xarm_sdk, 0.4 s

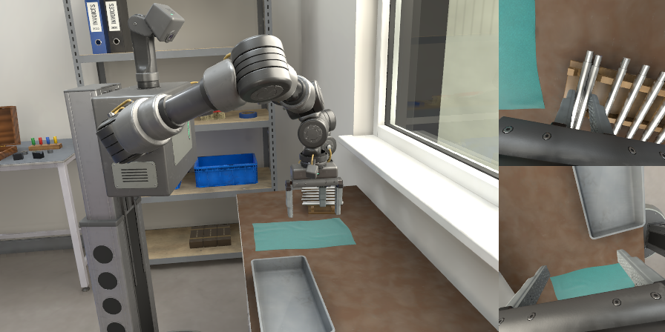R 506 -185 165, 0 0 -100, -99 -12 0, 110. L 559 198 36, 0 0 -100, 2 100 0, 23. Base. Camera 447 -1153 581, -10 95 -29, 99 9 -5
right.set_servo_cartesian([506.0, -184.8, 165.2, 179.9, 0.1, -83.2])
right.set_gripper_position(850)
left.set_servo_cartesian([559.2, 197.5, 35.6, 179.9, -0.2, 178.9])
left.set_gripper_position(179)
base.move(0.0, 0.0, 0.0)

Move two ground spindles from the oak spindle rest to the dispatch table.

right.set_servo_cartesian([506.4, -184.8, 165.1, 179.9, 0.1, -83.2])
left.set_servo_cartesian([557.0, 193.7, 48.5, 179.9, -0.3, 177.4])
left.set_gripper_position(0)
base.move(0.1, 0.0, 0.0)
